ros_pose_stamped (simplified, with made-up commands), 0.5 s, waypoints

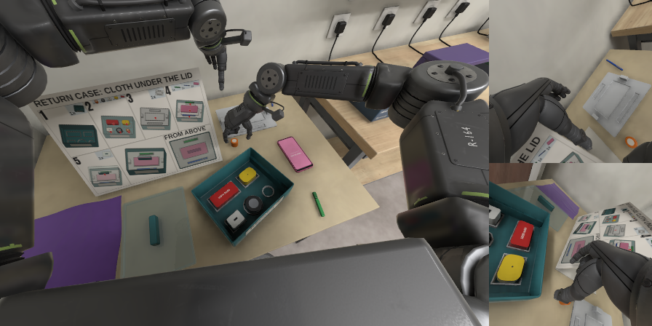R 483 -31 933, -1 0 -100, -10 99 0, 38, tips 12 5 105, 12 74 105, 6 36 62, -8 34 55, -18 33 50. L 609 -4 1064, 0 0 -100, -100 9 0, 81, tips 13 10 103, 18 -89 104, 3 -90 105, -11 -90 102, -24 -88 86. Base. Camera 124 -9 1347, 54 -7 -84, -12 -99 0
right_pose: {position: {x: 0.4829, y: -0.0311, z: 0.9334}, orientation: {x: 0.052, y: -0.999, z: -0.002, w: 0.005}}
right_gripper: {position: 0.0375}
right_thumb: {thumb_x: 0.0124, thumb_y: 0.0050, thumb_z: 0.1046}
right_index: {index_x: 0.0125, index_y: 0.0739, index_z: 0.1054}
right_middle: {middle_x: 0.0055, middle_y: 0.0363, middle_z: 0.0621}
right_ring: {ring_x: -0.0081, ring_y: 0.0337, ring_z: 0.0554}
right_little: {little_x: -0.0177, little_y: 0.0328, little_z: 0.0496}
left_pose: {position: {x: 0.6087, y: -0.0038, z: 1.0645}, orientation: {x: -0.674, y: 0.738, z: 0.001, w: 0.002}}
left_gripper: {position: 0.0806}
left_thumb: {thumb_x: 0.0127, thumb_y: 0.0103, thumb_z: 0.1033}
left_index: {index_x: 0.0177, index_y: -0.0890, index_z: 0.1043}
left_middle: {middle_x: 0.0033, middle_y: -0.0895, middle_z: 0.1052}
left_ring: {ring_x: -0.0105, ring_y: -0.0901, ring_z: 0.1021}
left_little: {little_x: -0.0237, little_y: -0.0879, little_z: 0.0857}
base: {forward: 0.0000, left: 0.0000, turn_left: 0.000}

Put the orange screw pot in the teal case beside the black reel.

right_pose: {position: {x: 0.5513, y: -0.0211, z: 0.8913}, orientation: {x: -0.008, y: -1.000, z: 0.004, w: -0.001}}
right_gripper: {position: 0.0376}
right_thumb: {thumb_x: 0.0125, thumb_y: 0.0042, thumb_z: 0.1046}
right_index: {index_x: 0.0125, index_y: 0.0740, index_z: 0.1054}
right_middle: {middle_x: 0.0055, middle_y: 0.0366, middle_z: 0.0616}
right_ring: {ring_x: -0.0082, ring_y: 0.0338, ring_z: 0.0556}
right_little: {little_x: -0.0179, little_y: 0.0331, little_z: 0.0491}
left_pose: {position: {x: 0.6092, y: -0.0031, z: 1.0645}, orientation: {x: -0.674, y: 0.738, z: 0.001, w: 0.002}}
